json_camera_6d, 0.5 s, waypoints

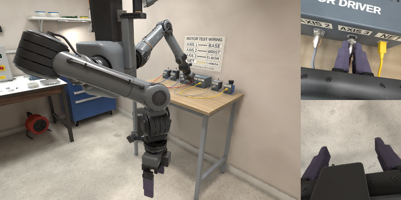R 15 260 597, 0 93 36, -37 33 -87, 94. L 384 -171 1682, 51 51 69, 67 26 -69, 13. Base. Camera 497, 0 -93 -36
{"right": {"position": [0.015, 0.260, 0.597], "rotation": [0.930, 0.129, -0.343, -0.367, 0.333, -0.869], "gripper": 0.094}, "left": {"position": [0.384, -0.171, 1.682], "rotation": [0.531, -0.819, 0.216, 0.675, 0.255, -0.692], "gripper": 0.013}, "base": [0.000, 0.000, 0.000]}

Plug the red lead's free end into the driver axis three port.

{"right": {"position": [0.015, 0.260, 0.597], "rotation": [0.930, 0.129, -0.343, -0.367, 0.333, -0.869], "gripper": 0.094}, "left": {"position": [0.397, -0.179, 1.692], "rotation": [0.525, -0.827, 0.200, 0.674, 0.261, -0.691], "gripper": 0.000}, "base": [0.000, 0.000, 0.000]}
